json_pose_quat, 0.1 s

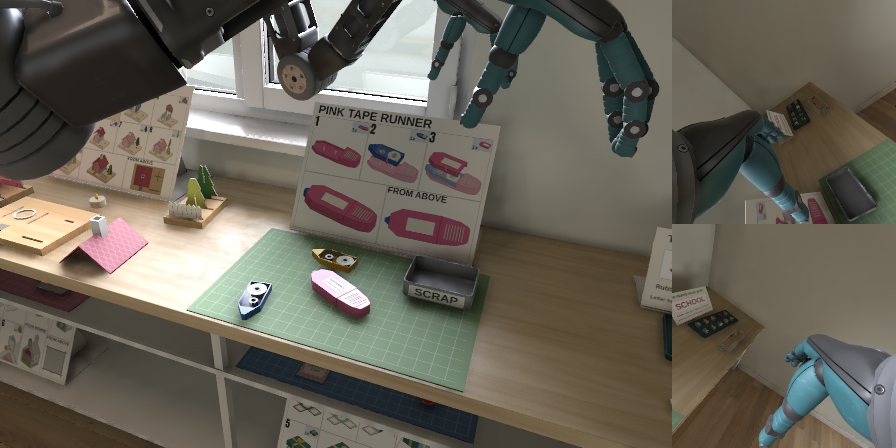R 584 -251 464, 0 0 -100, 100 0 0, 96, tips 15 -12 123, 21 106 124, 4 106 125, -13 107 122. L 468 177 403, 0 0 -100, -100 0 0, 96, tips 15 12 123, 21 -106 124, 4 -106 125, -13 -107 122. Base. Camera 572 -697 593, -31 82 -48, 93 37 2
{"right": {"position": [0.584, -0.251, 0.464], "rotation": [0.000, 0.707, 0.707, 0.000], "gripper": 0.096, "thumb": [0.015, -0.012, 0.123], "index": [0.021, 0.106, 0.124], "middle": [0.004, 0.106, 0.125], "ring": [-0.013, 0.107, 0.122]}, "left": {"position": [0.468, 0.177, 0.403], "rotation": [0.000, 0.707, -0.707, 0.000], "gripper": 0.096, "thumb": [0.015, 0.012, 0.123], "index": [0.021, -0.106, 0.124], "middle": [0.004, -0.106, 0.125], "ring": [-0.013, -0.107, 0.122]}, "base": [0.000, 0.000, 0.000]}

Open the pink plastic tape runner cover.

{"right": {"position": [0.577, -0.244, 0.455], "rotation": [0.000, 0.698, 0.717, 0.000], "gripper": 0.083, "thumb": [0.015, -0.001, 0.124], "index": [0.021, 0.095, 0.125], "middle": [0.004, 0.094, 0.125], "ring": [-0.013, 0.095, 0.122]}, "left": {"gripper": 0.083, "thumb": [0.015, 0.001, 0.124], "index": [0.021, -0.095, 0.125], "middle": [0.004, -0.094, 0.125], "ring": [-0.013, -0.095, 0.122]}}
